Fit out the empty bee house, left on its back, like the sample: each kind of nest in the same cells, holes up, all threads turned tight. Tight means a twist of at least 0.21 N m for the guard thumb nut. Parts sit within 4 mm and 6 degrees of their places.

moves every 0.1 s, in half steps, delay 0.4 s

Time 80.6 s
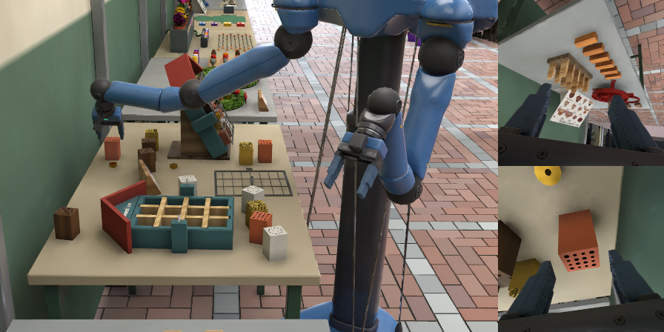C521 R380678769498587550400500496061e460623721 L557633558457571444580500440072e608658625

R499502502499500502460
R501502503500500500460
R501502503500500500490
R499502502500500500490
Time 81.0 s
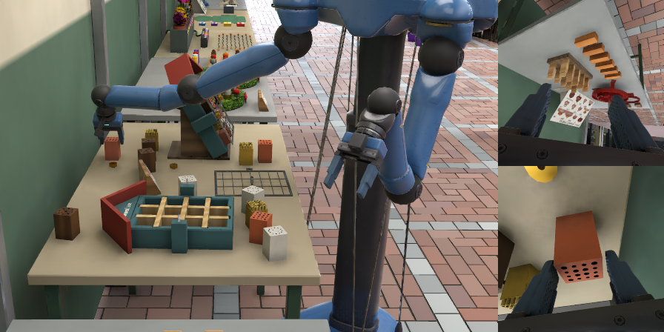C521 R380683771498587550400500496048e458620723 L557633558457571444580500440072e608658625

R500502500500500500490
hold
hold
R501502503
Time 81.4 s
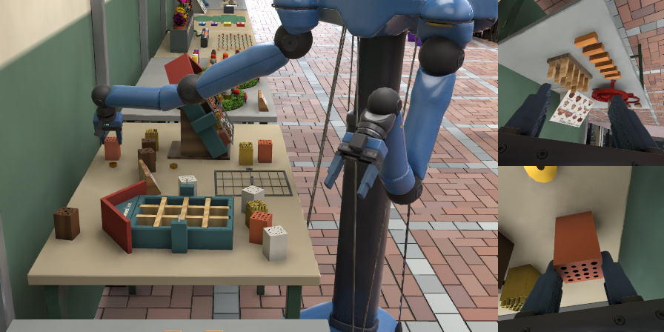C521 R380683772498587550400500496048e458620723 L557633558457571444580500440072e608658625

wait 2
R501500503 L500496500
R501490503e500490500 L502486501e500488500
R499474502e500472500 L501472503e502474501
R500456500e499462497 L502460501e500462500
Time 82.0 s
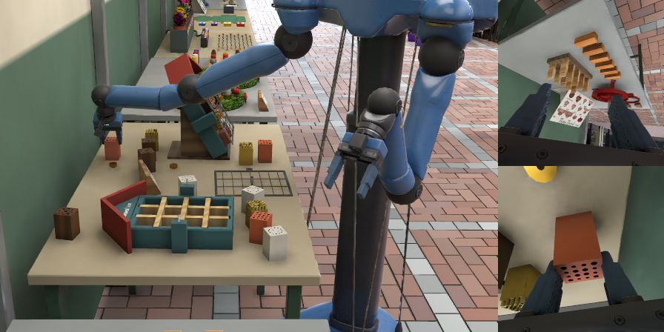C521 R380683772498587550400500496048e458620724 L557633558457571444580500440072e608658626

R501444498e501462498 L503452499e497456497
R501444498e501462498 L503450499e496456494
R501452498502500501500e501462498 L500456500e499458497
R500456500e501460498 L500458500e500458500
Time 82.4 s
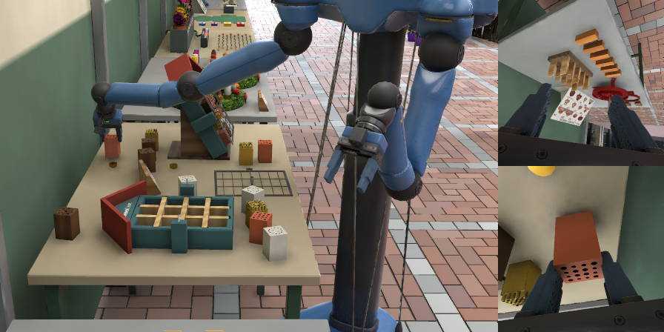C521 R380679772498587550400501496048e458617724 L556629558457571444580500439072e608655625

R500458500e500458500 L500458500e502460501
R502458501e500458500 L502460501e502460501
R503456499e500458500 L502460501e502460501
R503456499e500458500 L503458499e500458500
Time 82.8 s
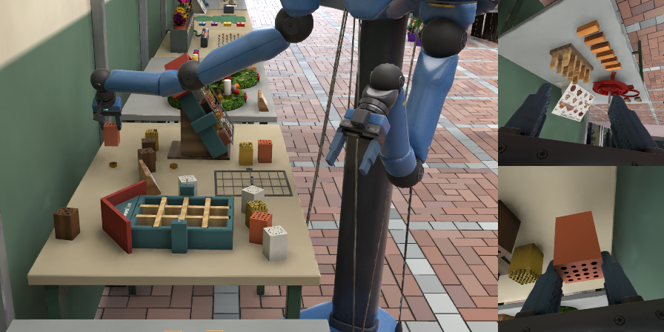C521 R380668772498586550400500496048e458608723 L557618558457571444580500440072e607645624

R501456498e500456500 L501458498e500458500
R500456500e500456500 L501458498e502460501
R500458500e497456501 L500462500e503460503
R502468501e497454501 L502472501e508466510
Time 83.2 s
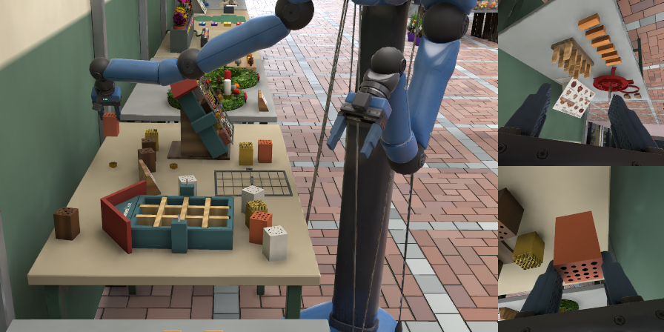C521 R380659772498586550400500496048e459599723 L556609558457571444580500440072e607636624

R500482500e497470501 L502484501e507480508
hold
hold
hold
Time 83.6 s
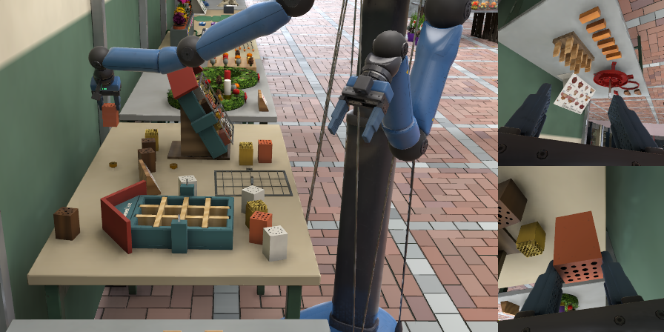C521 R380649772498586550400500496048e458587723 L556599558457571444580500440072e608625625

hold
hold
R507496490500496500500
R514498474500492500500
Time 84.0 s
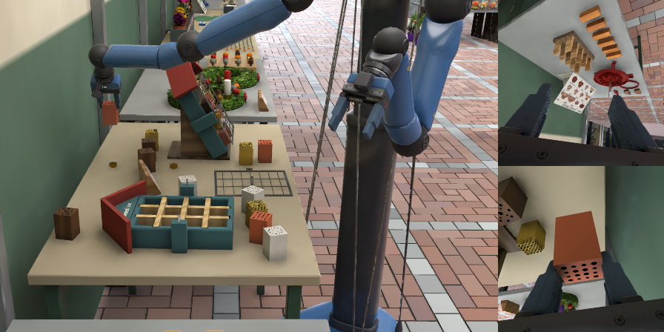C521 R380649772498586550400500496048e458585723 L557599558457571444580500440072e608624626

R527502451500486500500
R535502430500478500500
R546504411500472500500
R552502396500468500500
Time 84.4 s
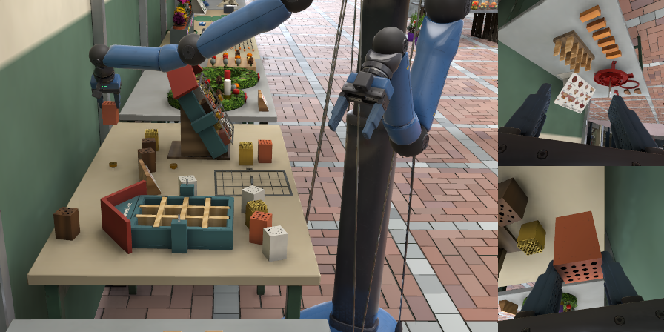C521 R381649770497586550400500494048e459588723 L556599558457571444580500440072e608624625

R555504391501466498500
R555506391501466498500
R556506389500464500500
R554506388500464500500
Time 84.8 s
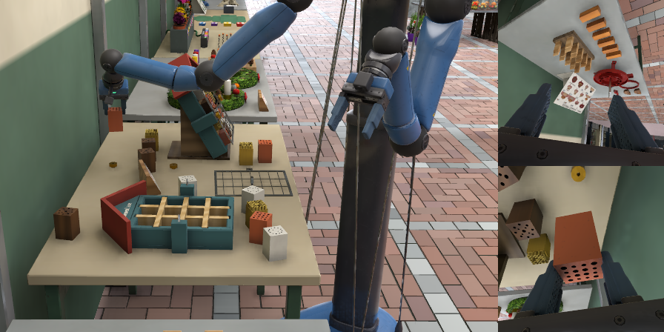C521 R391650750486587548404500472048e478611712 L556599558457571444580500440072e608624625

R554506388500466500500
R554506388500466500500
R554506388500464500500
R555506386500464500500
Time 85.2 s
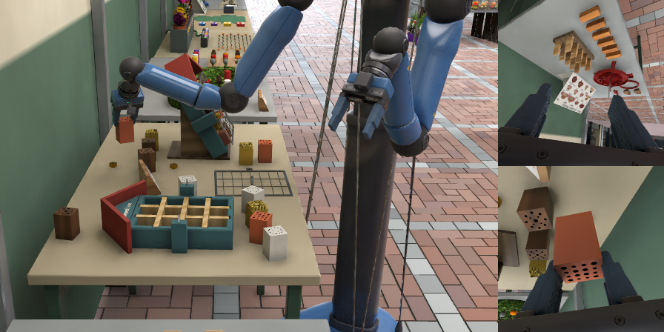C521 R402652728475587543413500450048e491621705 L556599558457571444580500440072e608624625

R555506386500466500500
R555508386500464500500
R555508386498464499500
R556506385498464499500
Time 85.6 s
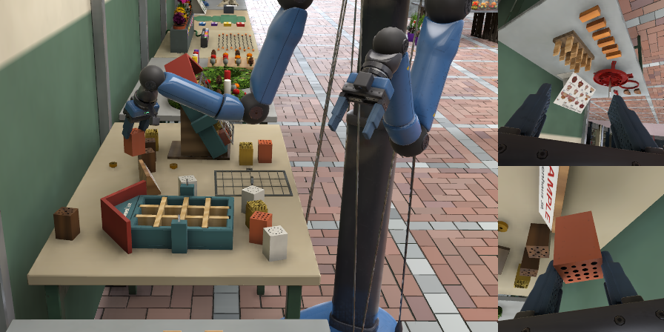C521 R414653703464586536430501429048e507627699 L556599558457571444580500440072e608624625

R556506385500464500500
R556506385500466500500
R556506385498466499500
R557506385498464499500
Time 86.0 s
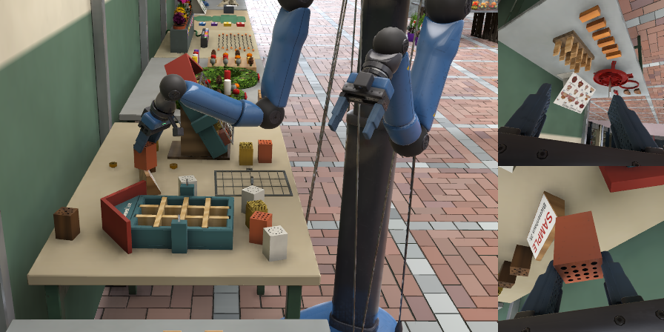C521 R426655678456587525452501412048e519630697 L557599558457571444580500440072e608624625

R556506389499464502500
R551508394499468502500
R540520417498476499500
R526534444498482499500
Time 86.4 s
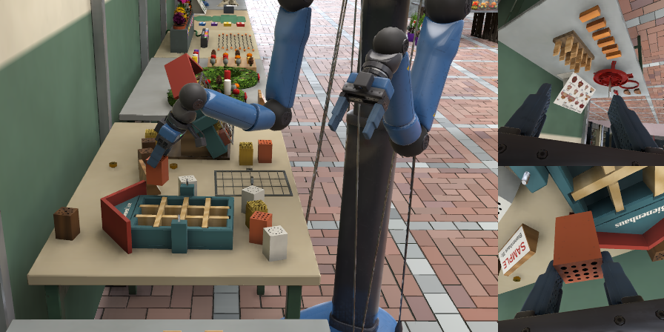C521 R439657653452587512477501403048e524631696 L557599558457571444580500440072e608624625

R513534471
R505526489500496500500
R502514496
hold
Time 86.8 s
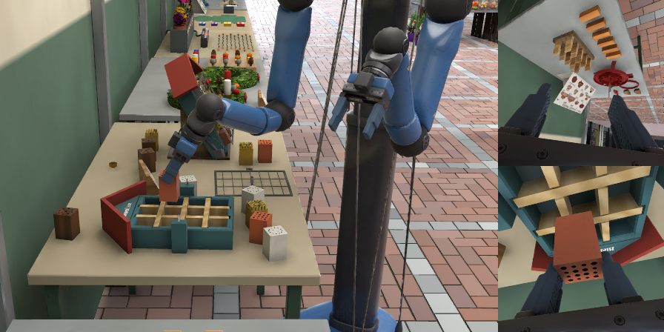C521 R449662632450586501499500400048e526631693 L557599557457571444580500440072e608624625

hold
R500498500
hold
R502502501
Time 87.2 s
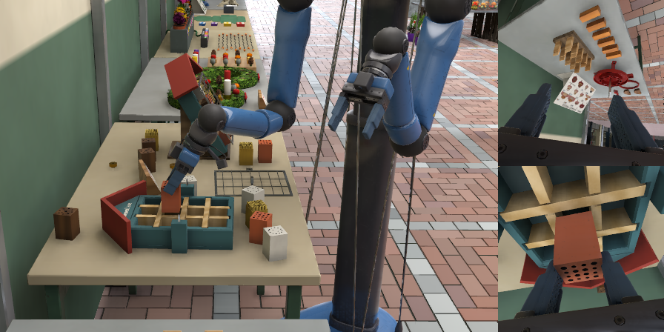C521 R450666630450587500501500400048e527631693 L556599558457571444580500440072e608624625

R502508501
R502512501
R502514501
R502524501
R502536501
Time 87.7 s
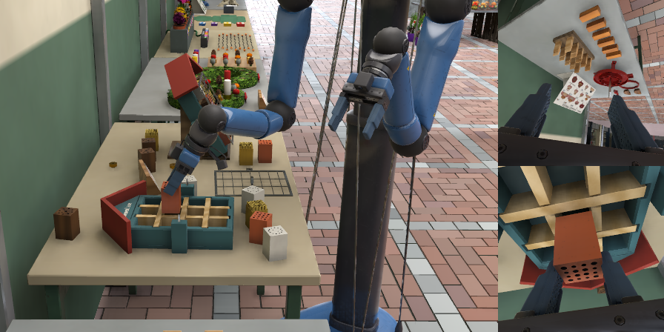C521 R450667630450587500501500400048e527631694 L556599558457571444580500440072e608624625

R502540501
R500538500
R500528500
R502516501
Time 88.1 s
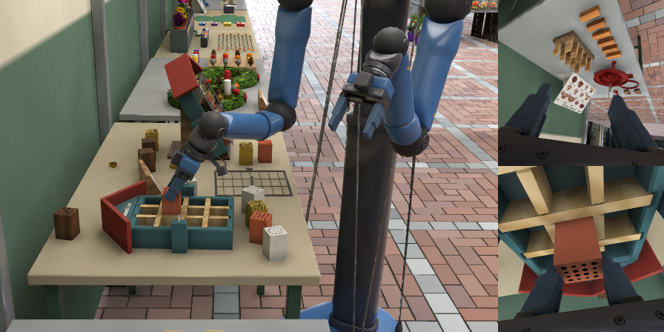C521 R450672630450587500501500400048e527631694 L557599558457571444580500440072e608624625

R502506501
R502500501
hold
hold
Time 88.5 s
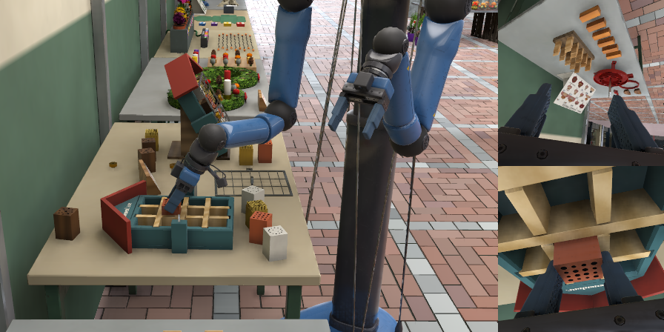C521 R450680630450587500501500400048e528631695 L556599558457571444580500440072e608624625

R500502500498502499510
R500502500498502499506
hold
R500502500500500500500
R500494500
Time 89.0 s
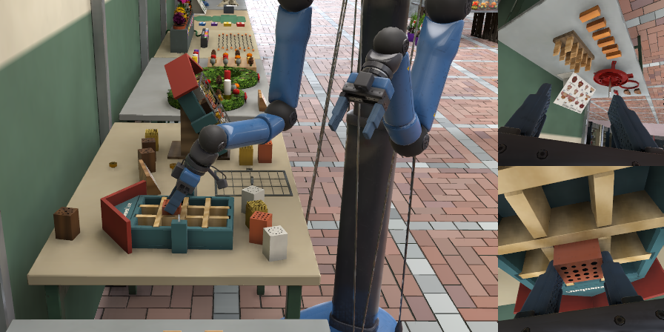C521 R450680630450586500501500400048e528631695 L557599558457571444580500440072e608624625

R500480500
R506464501500496500516
R516452499501492498500
R536454493503480495500
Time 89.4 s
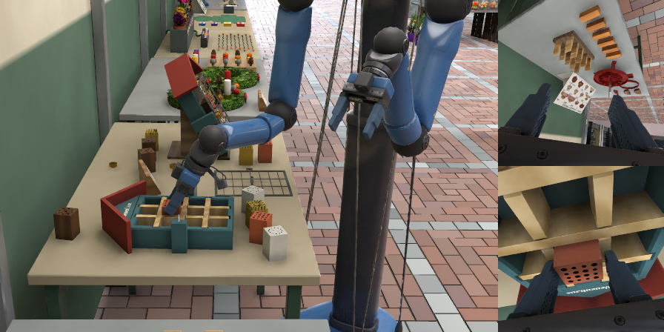C521 R450680631450587500501500400054e528631695 L557599558457571444580500440072e608624625

R566470486505462494500
R593488484507448490500
R615498480510438489500
R626500479510430487500
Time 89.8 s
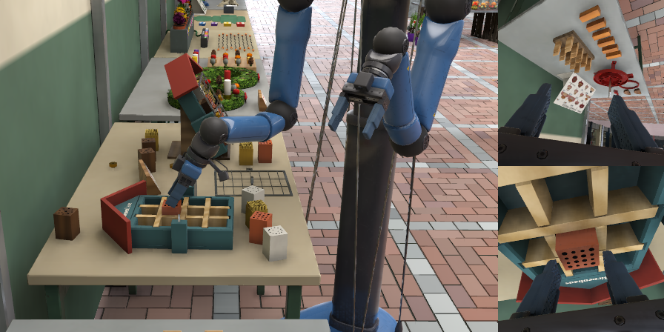C521 R453672630451587497506500400054e529631696 L557599558457571444580500440072e608624625

R630502481509428486500
R630504481509430486500
R627504482509430484500
R611506483509438486500
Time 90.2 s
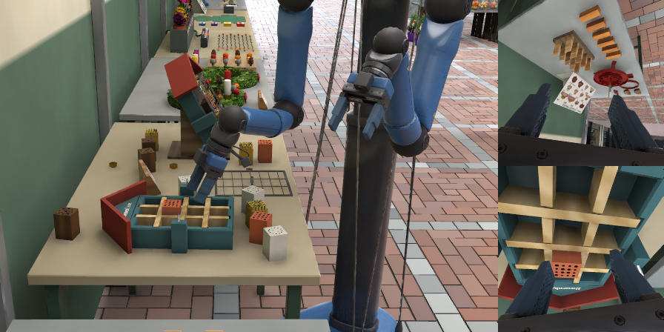C521 R475669626461591484547504412070e536632705 L557599558457571444580500440072e608624625

R587512487507452490500
R559518492503468493500
R528522496502484496500
R509520500501496498500
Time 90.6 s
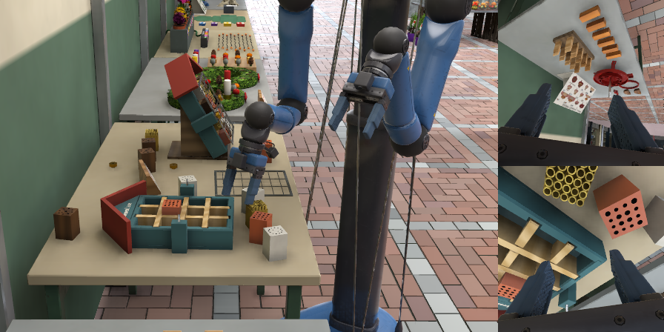C521 R503670622482595475585503448070e537632711 L557599558457571444580500440072e608624625

hold
R500502500
hold
hold
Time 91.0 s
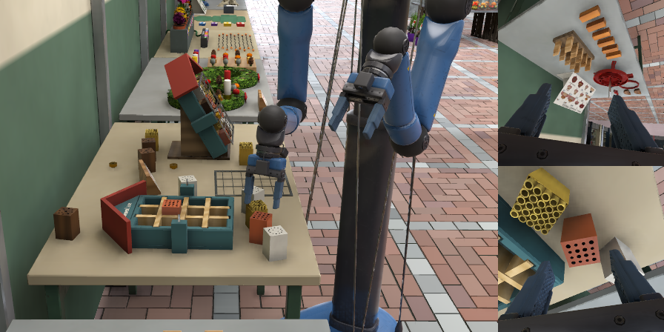C521 R514674620491596475594501467070e537632712 L557599558457571444580500440072e608624625

R499506497500500500490
R499516497
R498528495501498498500
R497534492
R497530492
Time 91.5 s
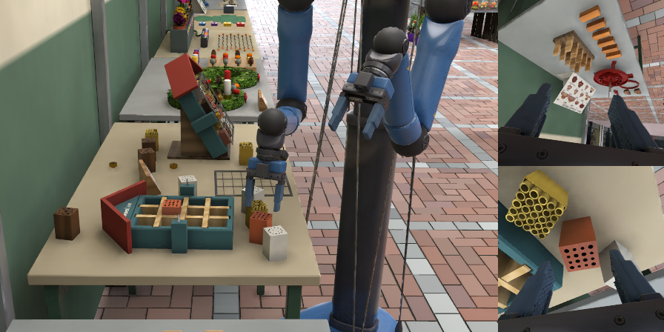C521 R514675620491596475594500466070e537632712 L557599558457571444580500440072e608624625

R498520495
R499510497
R500504500500500500460
R500502500500500500460
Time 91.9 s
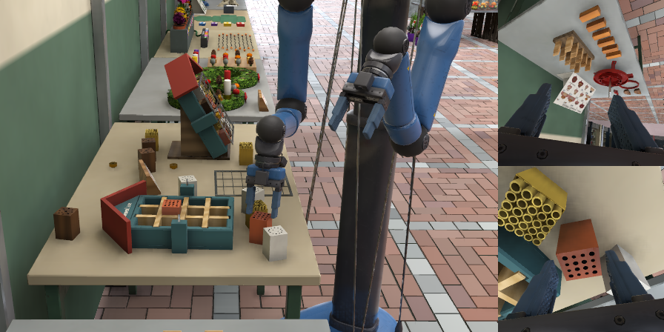C521 R513681619492597476594499467060e537632711 L557599558457571444580500440072e608624625

R500502500500500500460
R500502500500500500490
R500502500500500500490
R500502500500500500490
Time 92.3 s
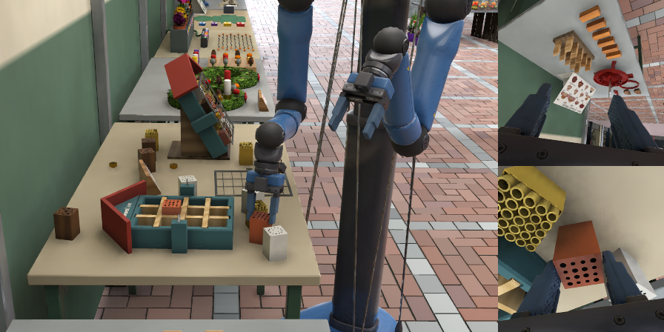C521 R513684618492597476594499467048e537632710 L557599558457571444580500440072e608624625

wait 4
R500490500
R500476500
R500450500
R496426498
R484416497500494500500
R467418496500488500500
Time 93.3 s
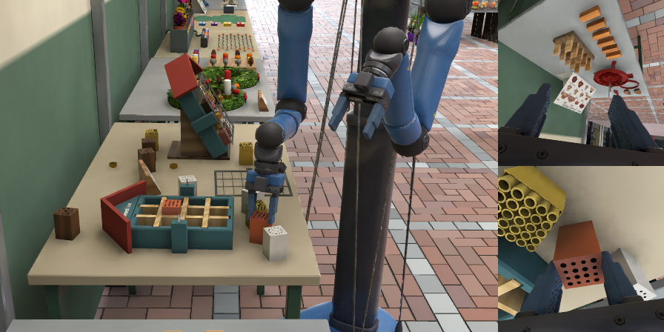C521 R513682618492597476594499467048e537632710 L557599558457571444580500440072e608624625

R438438491499480502500
R416462486499472502500
R406484485500468500500
R407500486500470500500
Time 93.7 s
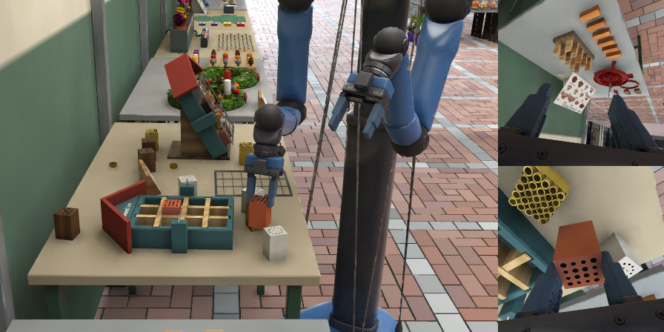C521 R512669618493597476595499469048e536632707 L557599558457571444580500440072e608624625

R432518490499478502500
R458530496499486502500
R481528498499492502500
R496520500
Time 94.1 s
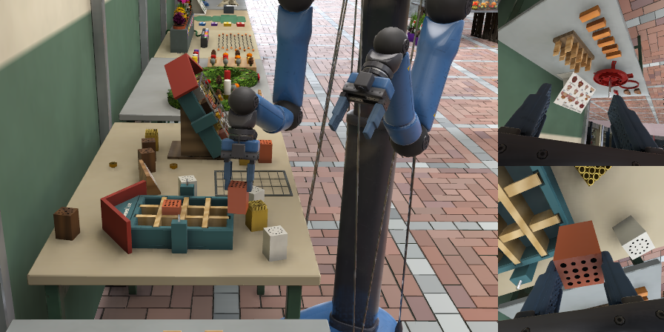C521 R492660615499597474600499491048e529631694 L557599558457571444580500440072e608624625

R502512501
hold
hold
hold
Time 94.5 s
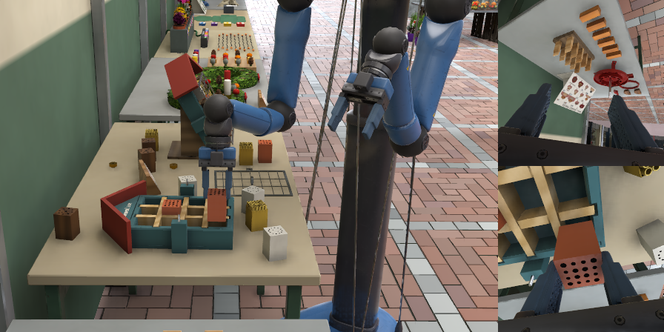C521 R484666614501597474600500501048e527631693 L556599558457571444580500440072e608624625

hold
hold
R501496503
hold
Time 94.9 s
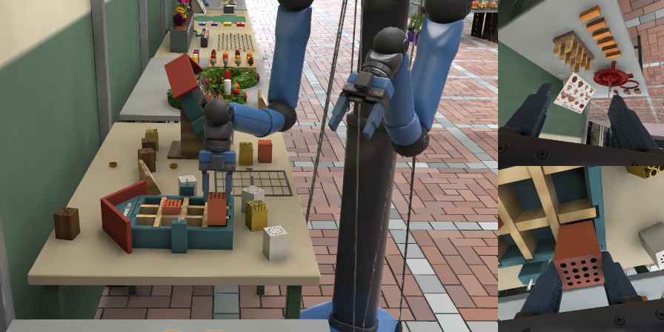C521 R484667614500597474600500501048e527631693 L557599558457571444580500440072e608624625

R502496501
hold
hold
R502504501
R502512501
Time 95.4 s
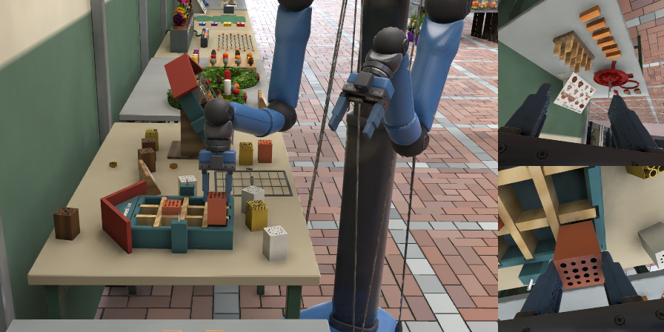C521 R484667614500597474600500501048e527631693 L557599558457571444580500440072e608624625

R500522500
R500532500
R499544502
R499548502
R501538503
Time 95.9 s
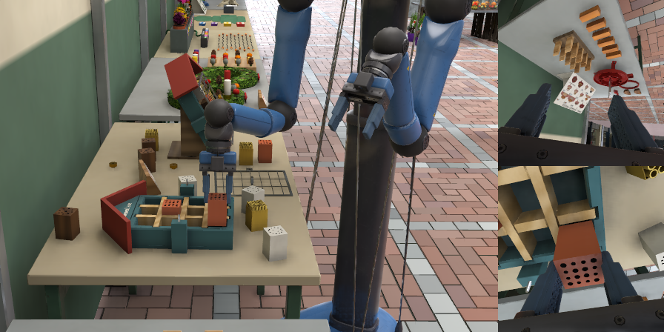C521 R484669614500597474600500501048e528631694 L557599558457571444580500440072e608624625

R501522503
R500508500
hold
hold
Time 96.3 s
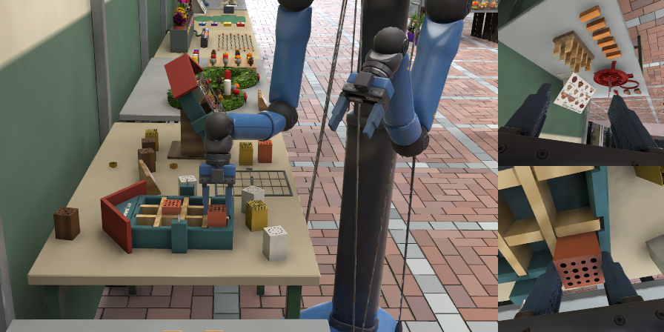C521 R484679614501597474600500501048e529631695 L557599558457571444580500440072e608624625

hold
R500502500500500500510
R502502501500500500506
hold
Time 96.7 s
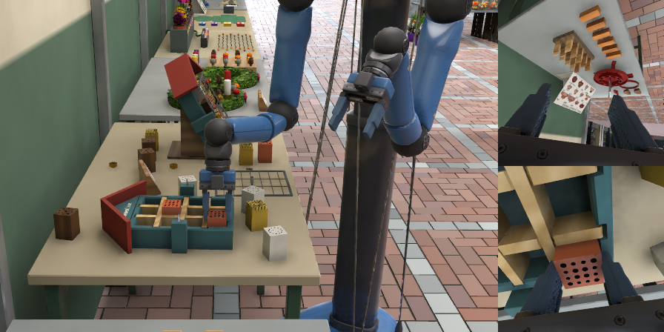C521 R484681614500597474600500501048e529631695 L557599558457571444580500440072e608624625

hold
R500502500
hold
R500496500
R500486500
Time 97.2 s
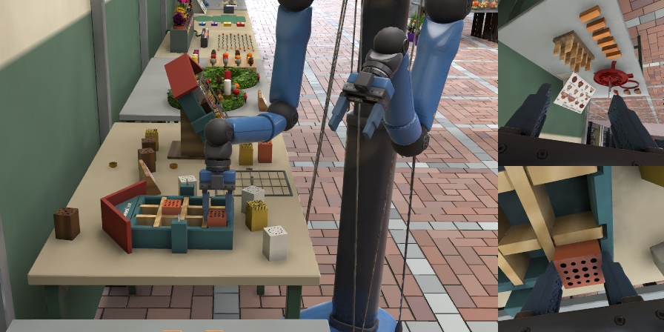C521 R484681614501597474600500501053e529631695 L557599558457571444580500440072e608624625

R499474502
R505454504500498500500
R511438510500494500516
R528436526500488500500
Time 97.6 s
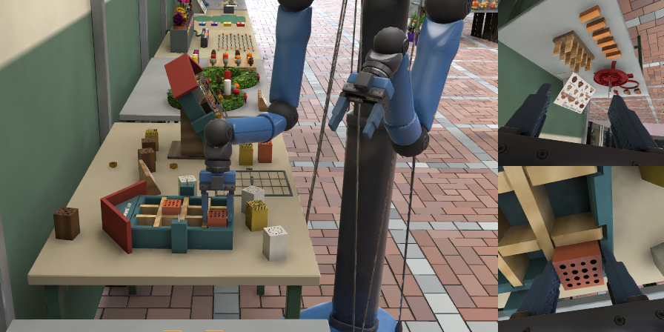C521 R484681614501597474600500501054e529631695 L557599558457571444580500440072e608624625

R547444546500480500500
R566464566500472500500
R578486578500466500500
R578506578501466498500
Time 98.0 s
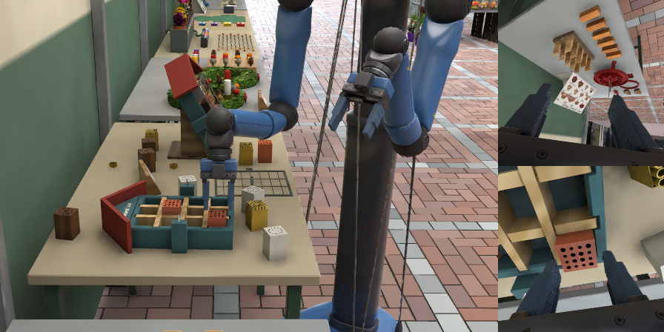C521 R486670616501597474600500504054e530631697 L557599558457571444580500440072e608624625

R569520569503470499500
R548536549502478501500
R527548528500488500500
R512544512501494498500
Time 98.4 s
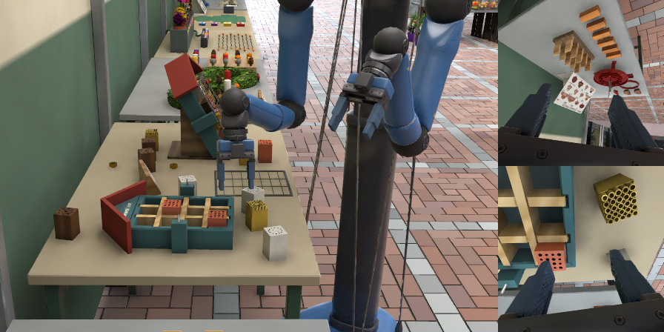C521 R499663629506596474597500523070e537632707 L557599558457571444580500440072e608624625

R503530503
R501514503
hold
hold
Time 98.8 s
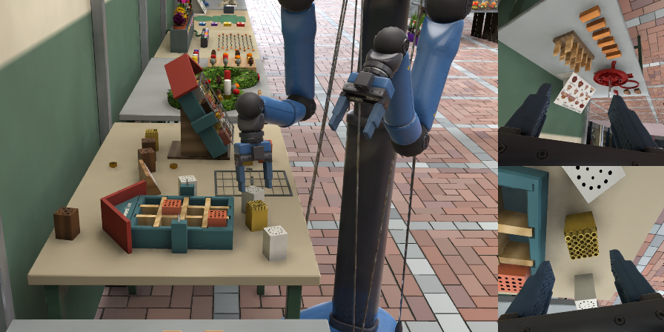C521 R510672640510597477592500540070e545630721 L557599558457571444580500440072e608624625

R500500500
R501502498500500500496
R500506496500502500500
R500514496499506502500
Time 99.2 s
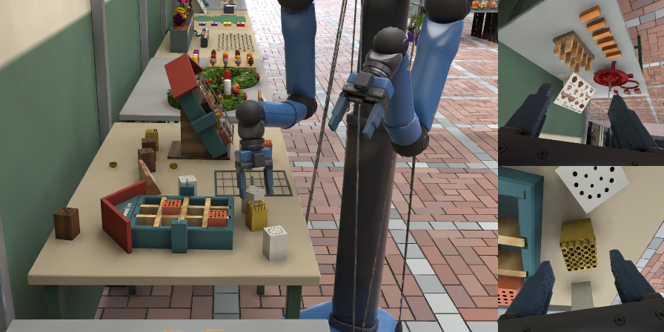C521 R510675640511597477592499540070e546630721 L557599558457571444580500440072e608624625

R502526492497506501500
R504534491498504499496
R503530493500502500500
R500520496
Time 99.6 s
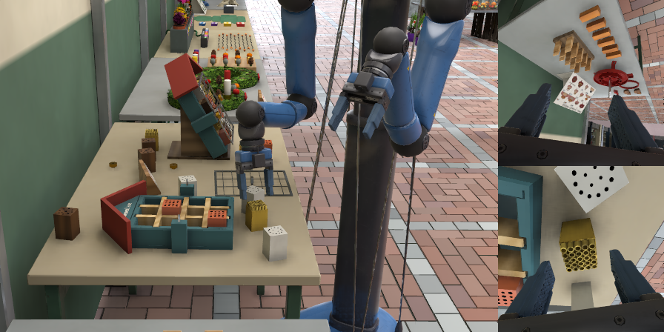C521 R510676640510597477592500539069e545630722 L557599558457571444580500440072e608624625

R499510497
R501504498500500500496
R503502499
R502502501500500500496
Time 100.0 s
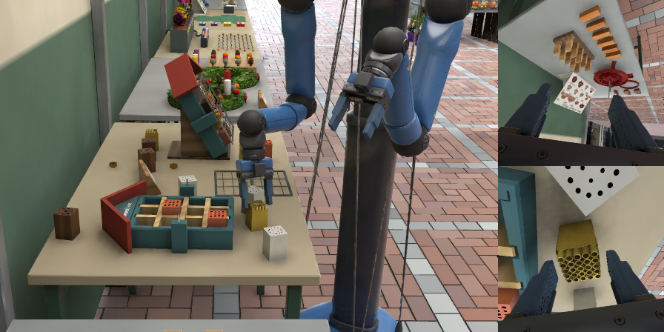C521 R511682638509597476593500536062e545630722 L557599558457571444580500440072e608624625

hold
R500500500500500500496
hold
R500500500500500500496
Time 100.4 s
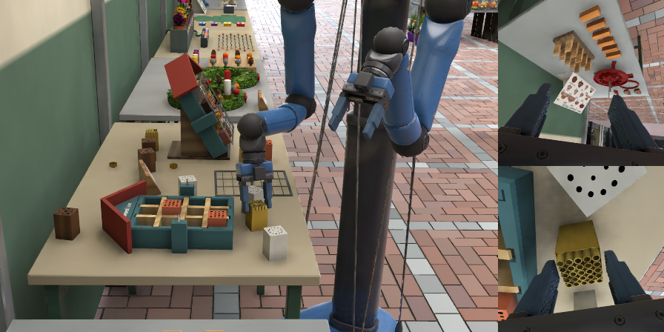C521 R511684638509597476593500536058e545630722 L557599558457571444580500440072e608624625

hold
R500500500500500500496
hold
hold
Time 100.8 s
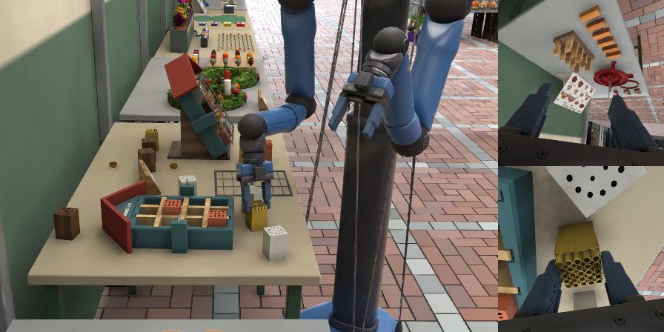C521 R511684638509597476593500536048e545630722 L557599558457571444580500440072e608624625

hold
R499490502
R499476502
R500454500
R498432499
R492416494500502500500
R481412489500504500500
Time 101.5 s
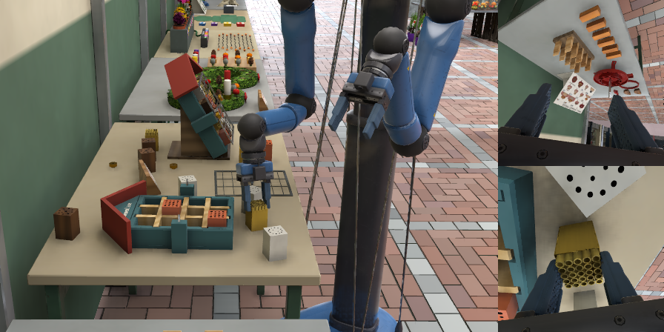C521 R511682638509597476593500536048e545630722 L557599558457571444580500440072e608624625

R460428477500510500500
R437450464500516500500
R418474453500520500500
R405490447500522500500
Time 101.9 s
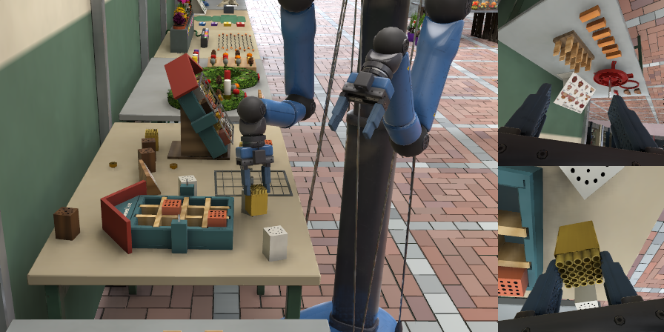C521 R510669638509597476593500536048e544630719 L557599558457571444580500440072e608624625

R400498445500524500500
R402500446500524500500
R413506451499522502500
R426516459499518502500
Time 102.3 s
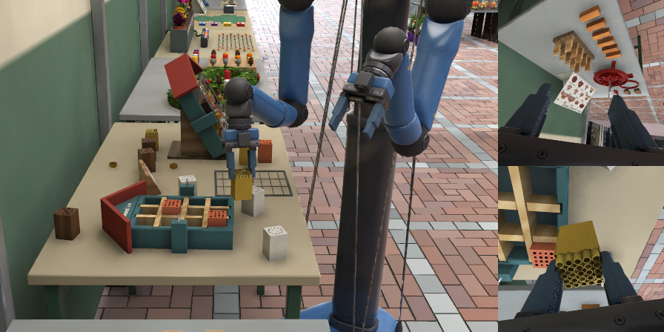C521 R497657630506596475597500525048e536632705 L557599558457571444580500440072e608624625

R449532472499512502500
R472542485499508502500
R490538493
R498526499
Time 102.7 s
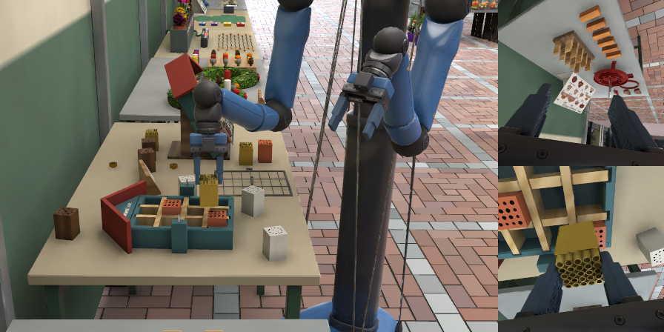C521 R474658617502597474600499506048e521629688 L556599558457571444580500440072e608624625

R502514501
hold
hold
R500498500
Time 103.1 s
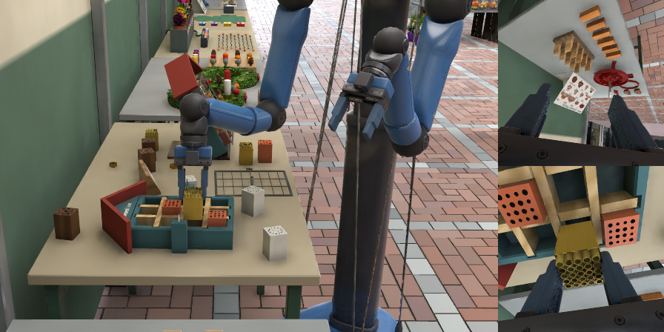C521 R468666614500597474600500501048e520629687 L557599558457571444580500440072e608624625

hold
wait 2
R500498500
hold
hold
